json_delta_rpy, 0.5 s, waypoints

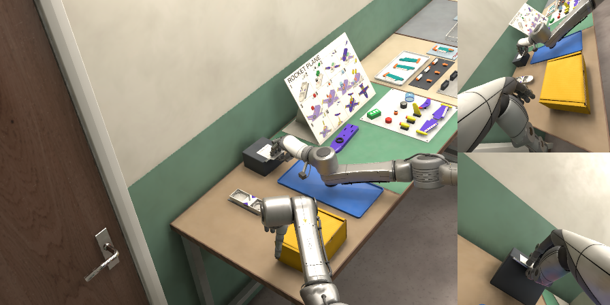R 974 -373 883, 67 -20 -71, 68 -21 70, 4, tips 17 40 134, 25 59 136, 6 61 135, -11 57 132. L 754 80 966, 5 12 -99, -51 86 8, 91, tips 10 3 134, 24 -105 136, 6 -104 135, -11 -106 131. Base. Camera 180 1066 2218, 45 -65 -62, -87 -47 -15

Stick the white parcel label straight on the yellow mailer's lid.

{"right": {"position": {"x": 4.5, "y": -1.1, "z": 11.5}, "rotation": {"roll": 0.0, "pitch": 0.1, "yaw": 0.0}, "grip": 0.00, "thumb": {"thumb_x": 0.5, "thumb_y": 10.3, "thumb_z": -3.4}, "index": {"index_x": -2.5, "index_y": -11.5, "index_z": -3.7}, "middle": {"middle_x": 0.1, "middle_y": -7.7, "middle_z": -1.1}, "ring": {"ring_x": 0.0, "ring_y": -3.6, "ring_z": -2.0}}, "left": {"position": {"x": 0.3, "y": 0.2, "z": -0.7}, "grip": 0.87, "thumb": {"thumb_x": 0.5, "thumb_y": -0.4, "thumb_z": 0.0}, "index": {"index_x": 0.8, "index_y": 0.8, "index_z": -0.1}, "middle": {"middle_x": 0.2, "middle_y": 0.3, "middle_z": 0.0}, "ring": {"ring_x": 0.0, "ring_y": -0.3, "ring_z": 0.0}}, "base": {"forward": -0.1, "left": 0.1, "turn_left": 0.0}}
